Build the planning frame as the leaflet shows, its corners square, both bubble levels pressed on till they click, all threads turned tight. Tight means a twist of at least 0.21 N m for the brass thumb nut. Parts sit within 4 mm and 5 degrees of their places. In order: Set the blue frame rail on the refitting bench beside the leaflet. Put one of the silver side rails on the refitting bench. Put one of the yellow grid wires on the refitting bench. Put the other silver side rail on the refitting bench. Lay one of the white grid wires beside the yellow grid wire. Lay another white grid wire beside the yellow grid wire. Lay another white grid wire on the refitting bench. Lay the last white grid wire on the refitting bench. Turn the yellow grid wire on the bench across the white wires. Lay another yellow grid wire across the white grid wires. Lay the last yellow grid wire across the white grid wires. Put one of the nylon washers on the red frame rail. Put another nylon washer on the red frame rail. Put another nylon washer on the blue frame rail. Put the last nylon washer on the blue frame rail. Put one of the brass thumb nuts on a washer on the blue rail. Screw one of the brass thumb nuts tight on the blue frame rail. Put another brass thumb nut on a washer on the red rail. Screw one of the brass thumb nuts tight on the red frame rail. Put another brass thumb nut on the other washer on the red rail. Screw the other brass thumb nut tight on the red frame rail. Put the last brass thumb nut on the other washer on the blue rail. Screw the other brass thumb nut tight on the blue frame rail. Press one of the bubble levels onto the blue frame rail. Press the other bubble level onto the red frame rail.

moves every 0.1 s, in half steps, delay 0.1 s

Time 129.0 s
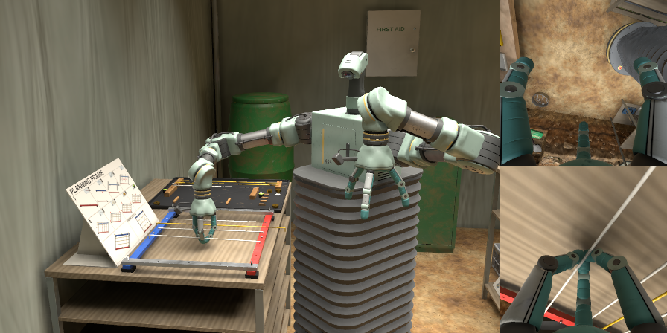C516 R455683671500599489514511598000t500493646i506503647m494504646e467617746 L573610547500600500443500582142t500582647i571459647m429459647e637579550

hold
Ri492495495
R503500503
hold
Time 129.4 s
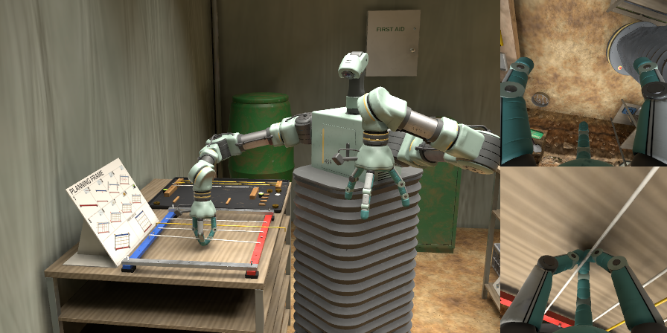C516 R455685671500599489514511598000t500493647i506504647m494504646e467617746 L573610547500600500443500582142t500582647i571459647m429459647e637579550

hold
R501498502
R501494502t500503498i495497497m504497497
R501488502m504498498
R501482502
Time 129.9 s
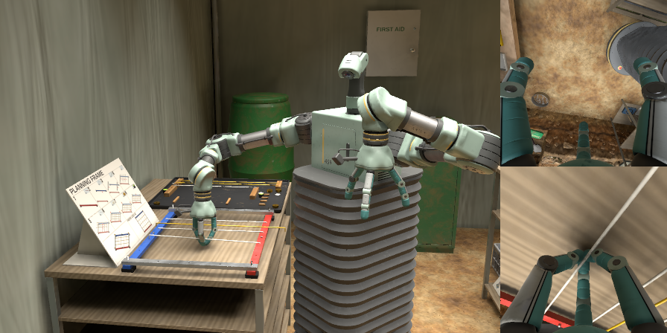C516 R455685671500599489514511598000t500492647i506504647m493504646e467617746 L573610547500600500443500582142t500582647i571459647m429459647e637579550

R501476502
R501474502
R501474502t500505498i494496497m506497497
R501480502t500507497i492495495m508495495
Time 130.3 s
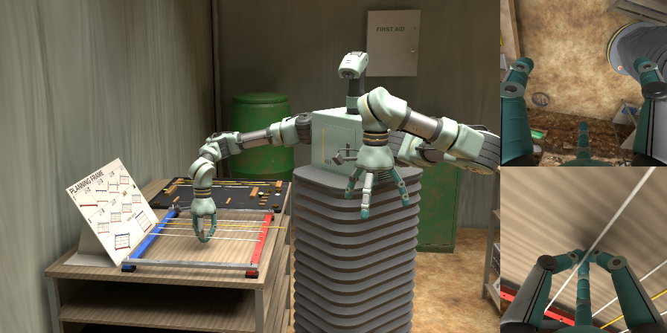C516 R455681671500599489514511598000t500492646i506503647m493504647e467615747 L573610547500600500443500582142t500582647i571459647m429459647e637579550

R501486502
hold
hold
Rm508496496
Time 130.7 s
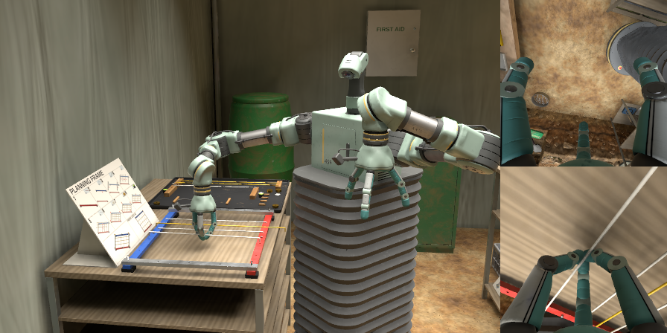C516 R455680671500599489514511598000t500493646i506503646m494503646e467615747 L573610547500600500443500582142t500582647i571459647m429459647e637579550

hold
hold
hold
R502498499499498498500
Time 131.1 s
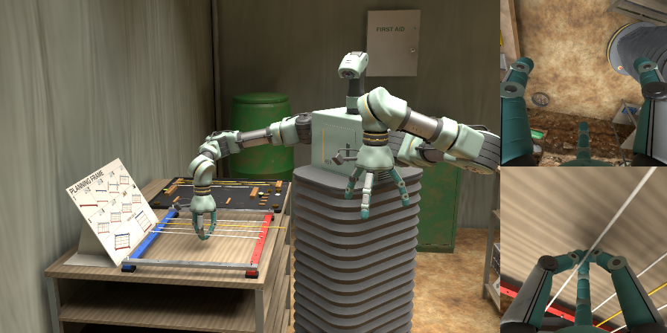C516 R455680671500599489514511598000t500493646i506503646m494503646e467615747 L573610547500600500443500582142t500582647i571459647m429459647e637579550

R502500499
R502500499499498496500
hold
hold
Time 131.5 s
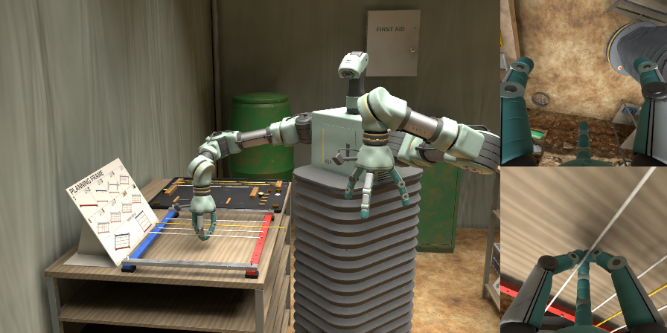C516 R455680670501599489513511599000t500493646i506503646m494503646e467615746 L573610547500600500443500582142t500582647i571459647m429459647e637579550

hold
R501500502
R501504502
R501508502
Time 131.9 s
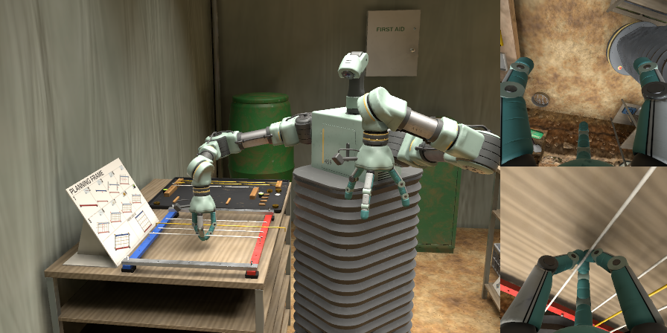C516 R455680670502599489513511599000t500493646i506503646m494503646e467615747 L573610547500600500443500582142t500582647i571459647m429459647e637579550

R501512502
R501516504
R503516503
R503516503
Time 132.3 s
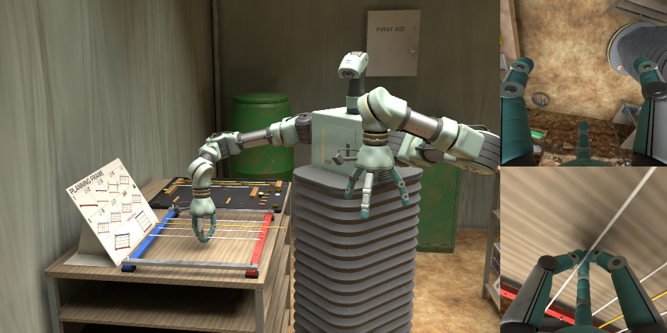C516 R455683671502599489513511599000t500493646i506503646m494503646e467616746 L573610547500600500443500582142t500582647i571459647m429459647e637579550

R503512503
R501508502
hold
hold
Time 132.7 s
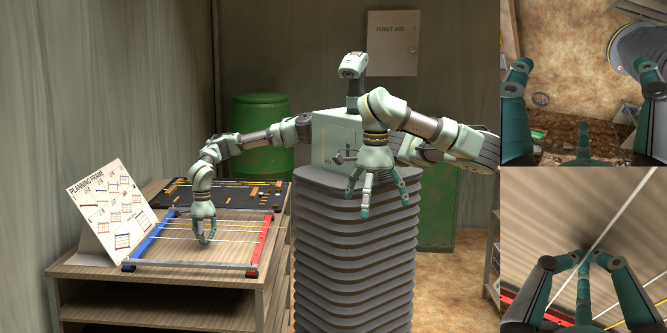C516 R455685671502599489513511599000t500493646i506503646m494504647e467617746 L573610547500600500443500582142t500582647i571459647m429459647e637579550

hold
hold
Rt500504497i494496496m506497496
R501498504t500498499i500500498m500500498
Rt500491500i508505500m492505500
